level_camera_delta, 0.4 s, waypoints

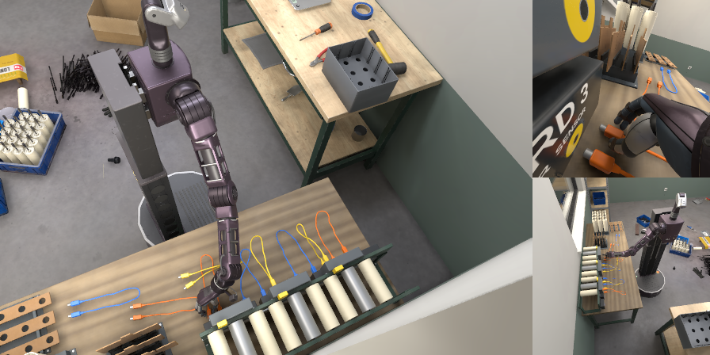R -93 1462 251, 10 90 -42, -97 0 -24, 21, tips 12 23 104, 20 56 105, 5 56 106, -8 34 55, -18 33 50. Base. Camera 2232, 7 87 49, 100 -8 0

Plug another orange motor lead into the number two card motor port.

R500505500500500500498t500502500i500498500m500497500r500500500l500500500 B500500500
